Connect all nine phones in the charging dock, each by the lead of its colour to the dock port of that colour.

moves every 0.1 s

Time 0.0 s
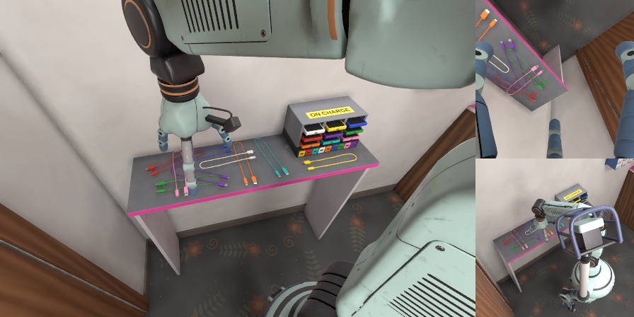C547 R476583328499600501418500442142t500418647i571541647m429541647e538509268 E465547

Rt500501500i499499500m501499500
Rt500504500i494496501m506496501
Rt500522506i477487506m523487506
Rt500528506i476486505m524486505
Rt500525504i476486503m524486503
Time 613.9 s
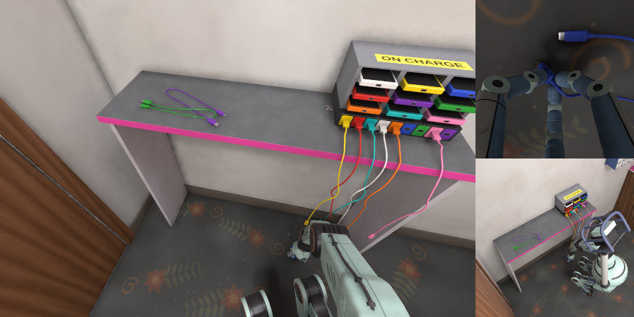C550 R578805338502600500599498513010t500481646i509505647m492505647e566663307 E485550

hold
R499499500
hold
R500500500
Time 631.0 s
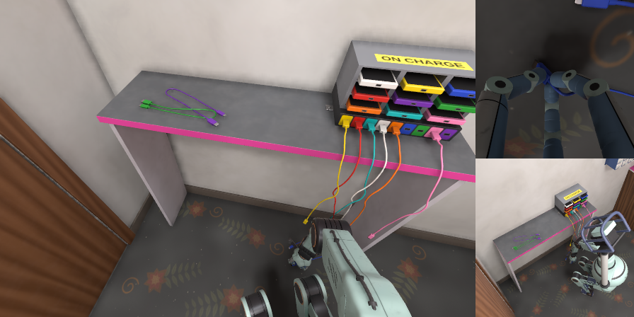C550 R578806330500600499600500507007t500480648i507499644m493500645e567660309 E485550

R500499498
R500496497
R499493497
R499491497t500502500i495507500m506506499
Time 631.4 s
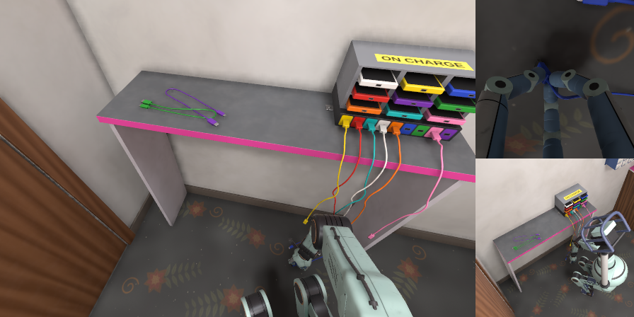C550 R578804329501600500600499507007t500479649i507498644m493499645e567658310 E485550

R499493498t500501500i493510499m509509498
Rt500498500i492510498m510509497
R500500499i489507496m514505494
Ri487501493m514498492
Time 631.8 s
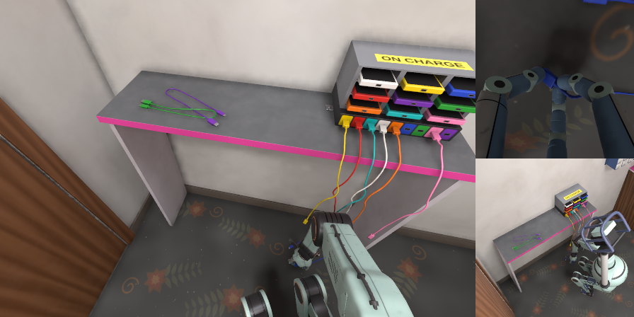C550 R578803328501600500600499507014t500478649i506509646m495510646e567656312 E485550

Ri492496496m512491492
Ri496494497m505492496
Ri497495498m502493498
Rm502495498
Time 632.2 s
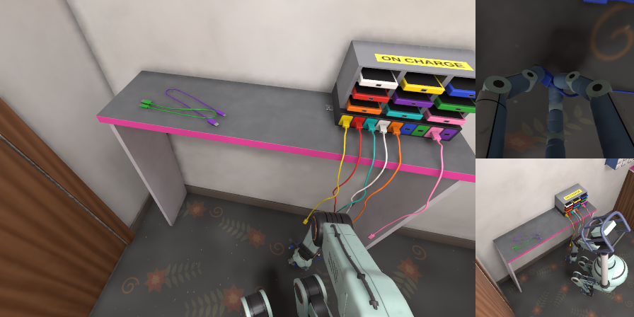C550 R578803328501600500600499507009t500477649i507503645m495504645e567656312 E485550

Rt500499500i495498498m503493497
Rt500498500i493498497m504492496
Rt500498501i491498497m506492496
Rt500498501i489500496m508493495
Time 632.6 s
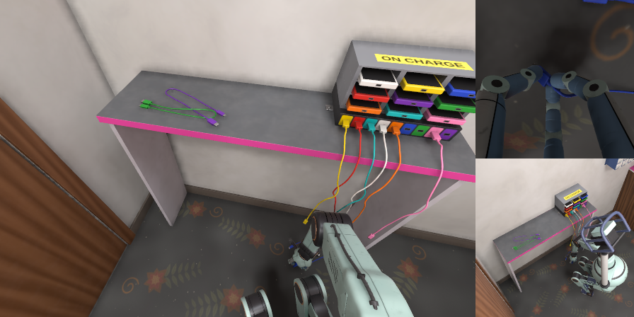C550 R578803328501600500600499507009t500474650i505500645m494501645e567656312 E485550

Rt500498500i488503495m510495494
Rt500497500i495503498m512497493
R500501500i498503498m513498493
R500504500i498502499m506500497
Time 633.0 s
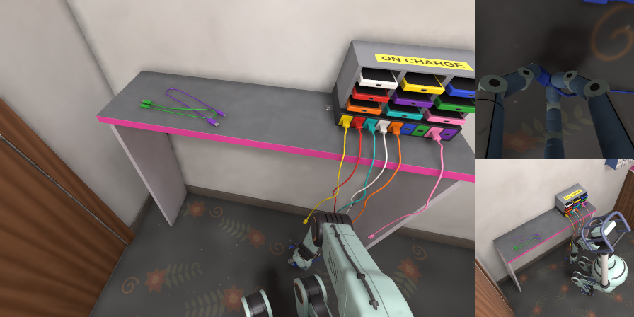C550 R578803328501600500600499507011t500472650i507501645m496502644e567656312 E485550

R500506500i497502499m506501497
Rm506501497
Ri494502498m507500496
Ri492502498
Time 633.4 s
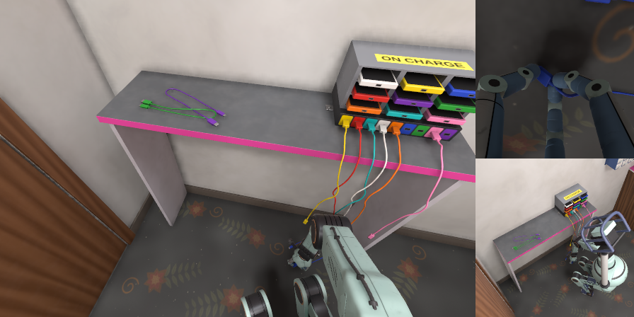C550 R578804328501600499600499507012t500471650i507502645m495503645e567658311 E485550

R500500500t500497497i504504500m494506500
Ri506503500
Ri508502500m493505500
Ri507502500m493502501
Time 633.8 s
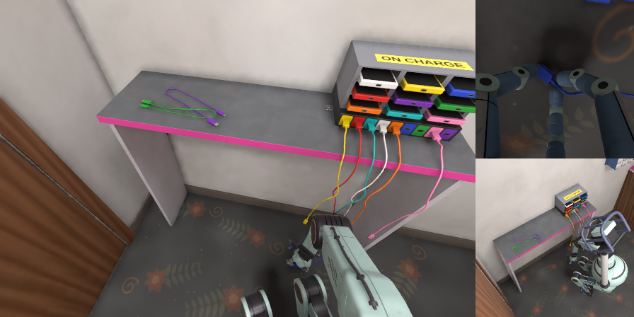C550 R578804328501600499600499507023t500469647i512505645m489509645e567658311 E485550

Ri503502501m496500502
Ri500502502m499499502
hold
hold
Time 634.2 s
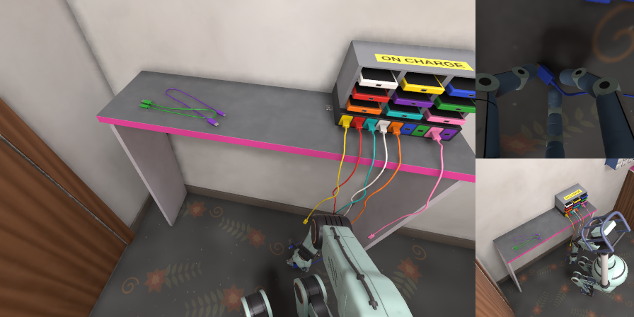C550 R578804328501600500600499507026t500468647i514507647m487508647e567658311 E485550

hold
hold
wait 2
R500500499
hold
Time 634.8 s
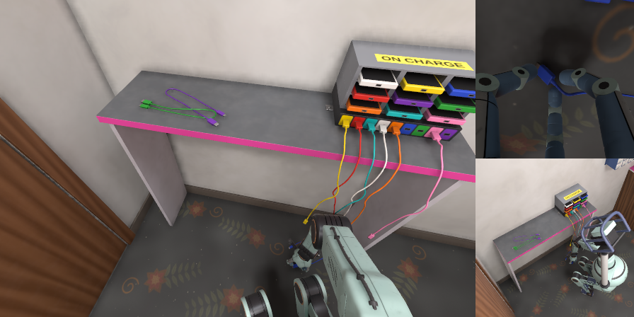C550 R578804328501600500600499507026t500468647i513507647m487508647e567658311 E485550

hold
R501501499500497500500
R501503498499495500500
R502504498499496500500
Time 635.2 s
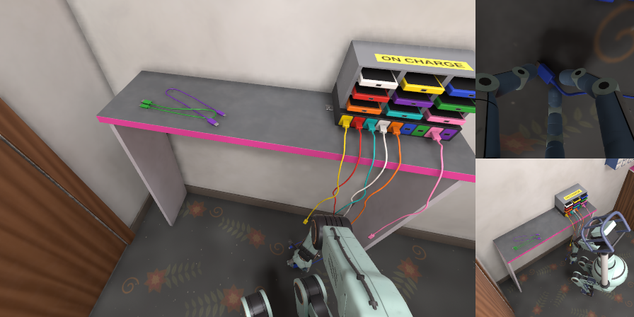C550 R578805328501600499599499511026t500468647i513507647m487508647e567658310 E485550

R502504499500497500500
R501503500
hold
hold
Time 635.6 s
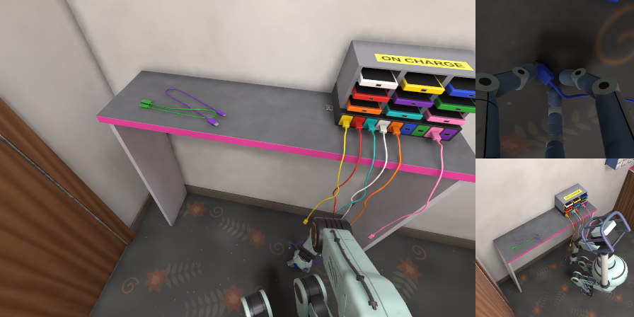C550 R579806327501600499599499513026t500468647i513507647m487508647e567660309 E485550

hold
Rt500509500i495498500m505497500
hold
Ri496498500
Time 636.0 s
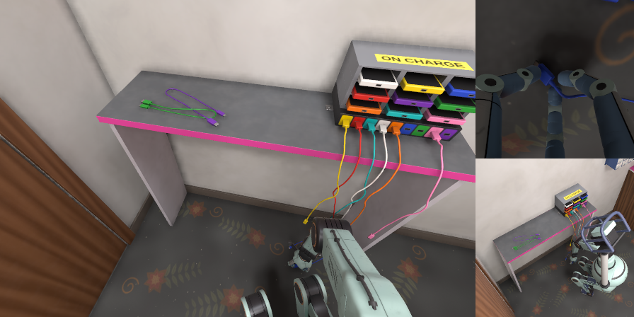C550 R578806327501600499599499513017t500475647i510506647m490506647e567660309 E485550

hold
hold
hold
hold
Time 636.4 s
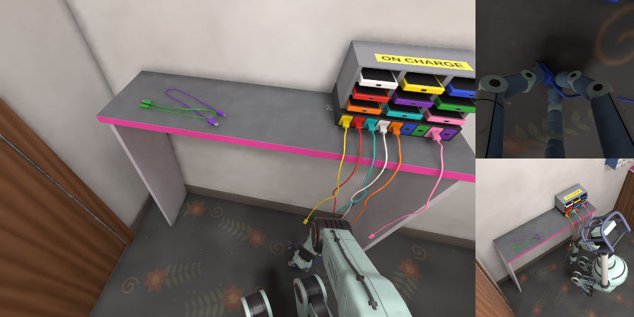C550 R578806327501600499599499513012t500477647i509505647m492505647e567660309 E485550

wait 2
Rt500510501i495497497m505497497
hold
Rt500511500m504497498
Rt500513498
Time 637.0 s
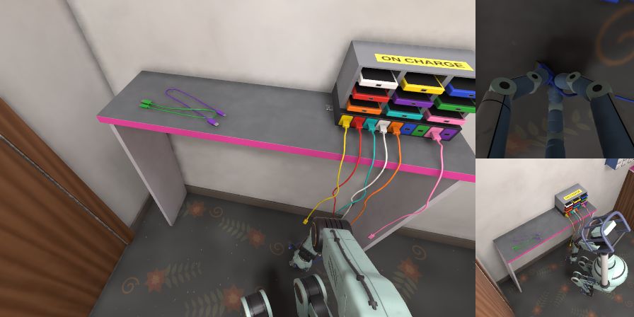C550 R578806328501600499599499513007t500483649i507505646m494505646e567660309 E485550

Rt500515497
Rt500517495
Rt500522490
R501501499t500525485i496494497
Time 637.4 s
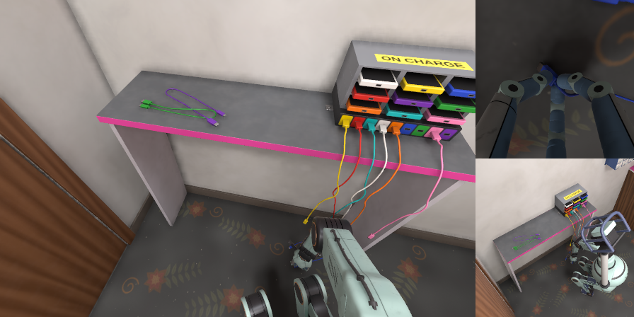C550 R578806328500600499599500513006t500489650i507508647m493509647e567659309 E485550

Rt500522486i493488494m504490495
Rt500515488i491483491
Rt500508491i491481490m505489495
Rt500500498
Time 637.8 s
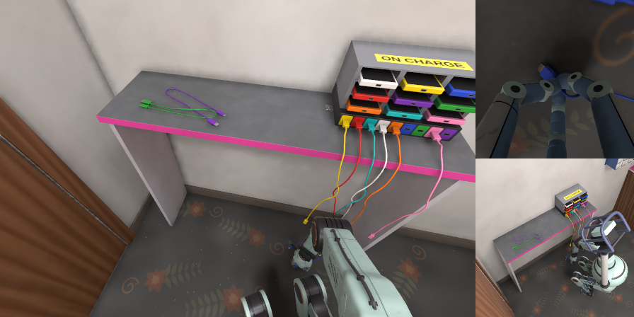C550 R579806328501600499599499513000t500501641i507506646m491511648e567659309 E485550

Rt500492504m506491496
Rt500489507
hold
Rt500495505
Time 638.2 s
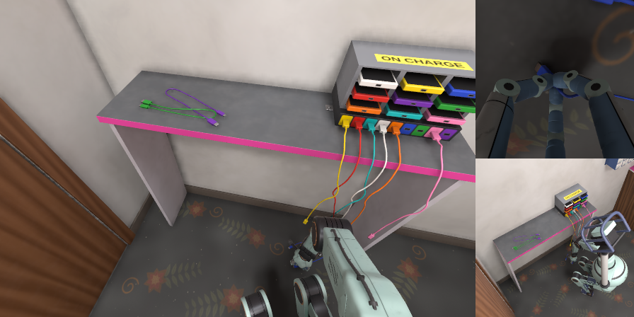C550 R579805328501600499599499513003t500490646i506500644m490508648e568659309 E485550

Rt500500504i492490493
Rt500503502
Rt500506500
Rt500508497
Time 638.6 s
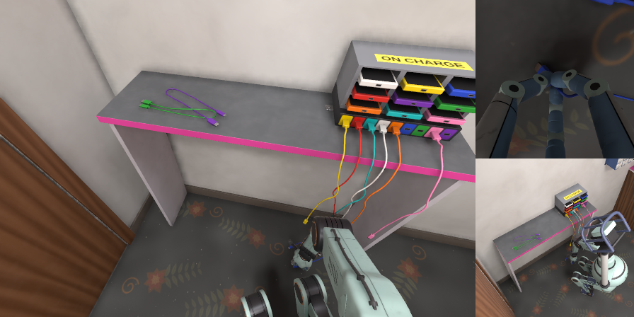C550 R579805328501600499599499513005t500490649i507499644m489509649e568659310 E485550

Rt500509494
hold
Rt500490499i507504500m494500499
Rt500488500i507504500
